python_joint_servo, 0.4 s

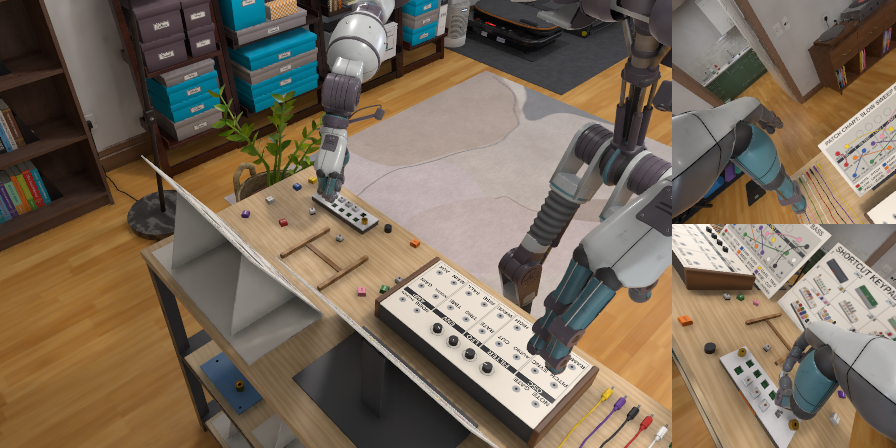R joints 74 67 -83 109 66 -38 9, 631 -282 67, 0 0 -100, 79 61 0, 2, tips 24 42 133, 27 73 135, 9 56 78. L joints 99 64 -59 88 73 -80 20, 771 487 483, 0 0 -100, -100 0 0, 119, tips 22 14 152, 30 -130 154, 6 -130 154. Torso joints 533. Base. Camera 1186 668 936, -38 -65 -66, -86 52 -1
right.servo_j([1.300, 1.169, -1.446, 1.903, 1.154, -0.662, 0.165])
right.gripper.move(0.002)
right.move_thumb(0.024, 0.042, 0.133)
right.move_index(0.027, 0.073, 0.135)
right.move_middle(0.009, 0.056, 0.078)
left.servo_j([1.725, 1.117, -1.038, 1.533, 1.272, -1.405, 0.355])
left.gripper.move(0.119)
left.move_thumb(0.022, 0.014, 0.152)
left.move_index(0.030, -0.130, 0.154)
left.move_middle(0.006, -0.130, 0.154)
torso.move(0.533)
base.move(0.000, 0.000, 0.000)

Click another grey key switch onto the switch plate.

right.servo_j([1.220, 1.159, -1.402, 2.039, 0.741, -0.816, 0.766])
right.gripper.move(0.000)
right.move_thumb(0.025, 0.048, 0.131)
right.move_index(0.028, 0.067, 0.133)
left.servo_j([1.722, 1.116, -1.040, 1.531, 1.271, -1.403, 0.355])
torso.move(0.534)
